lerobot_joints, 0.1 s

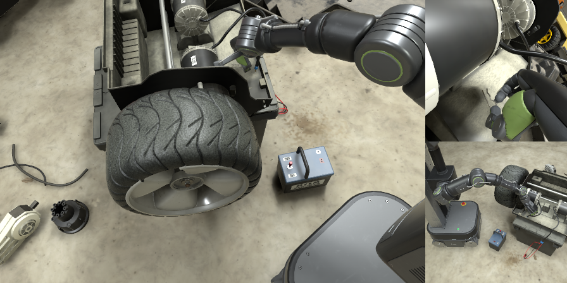R joints 118 -11 1 61 -31 -37 56, 649 -114 395, -11 -7 -99, 90 -42 -7, 2, tips 19 36 98, 22 59 95, 7 50 64, -12 47 57, -26 45 53. Torso joints 268. Camera 172 295 1119, 42 -23 -88, -63 -77 -10
{"j1.pos": 118.4, "j2.pos": -11.2, "j3.pos": 0.7, "j4.pos": 60.9, "j5.pos": -31.4, "j6.pos": -36.6, "j7.pos": 56.0, "grip.pos": 3, "thumb_x.pos": 18.6, "thumb_y.pos": 35.7, "thumb_z.pos": 97.5, "index_x.pos": 22.1, "index_y.pos": 58.9, "index_z.pos": 95.2, "middle_x.pos": 6.6, "middle_y.pos": 50.0, "middle_z.pos": 63.6, "ring_x.pos": -11.9, "ring_y.pos": 47.3, "ring_z.pos": 57.1, "little_x.pos": -25.6, "little_y.pos": 45.3, "little_z.pos": 52.6, "t1.pos": 267.5}

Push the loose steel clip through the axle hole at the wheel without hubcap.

{"j1.pos": 118.7, "j2.pos": -11.1, "j3.pos": 0.7, "j4.pos": 61.3, "j5.pos": -31.4, "j6.pos": -36.6, "j7.pos": 55.8, "grip.pos": 0, "thumb_x.pos": 18.9, "thumb_y.pos": 39.7, "thumb_z.pos": 95.9, "index_x.pos": 22.1, "index_y.pos": 57.9, "index_z.pos": 95.2, "middle_x.pos": 6.6, "middle_y.pos": 50.0, "middle_z.pos": 64.1, "ring_x.pos": -12.0, "ring_y.pos": 47.3, "ring_z.pos": 58.8, "little_x.pos": -25.6, "little_y.pos": 44.3, "little_z.pos": 53.6, "t1.pos": 267.5}
